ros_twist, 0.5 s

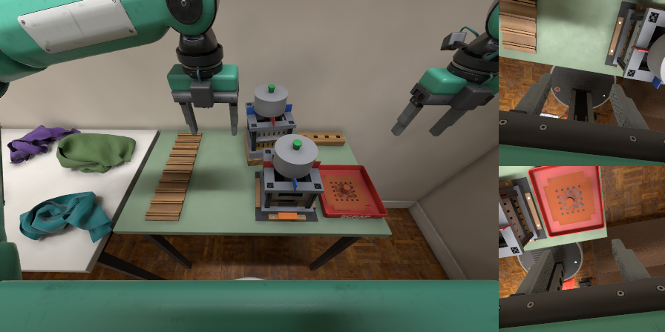R 451 -375 313, 1 0 -100, -2 -100 0, 75. L 443 74 324, 0 1 -100, -2 -100 -1, 75. Base. Head 0 50. Camera 131 -2 572, 64 0 -77, 0 -100 0

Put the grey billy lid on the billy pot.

finished: true
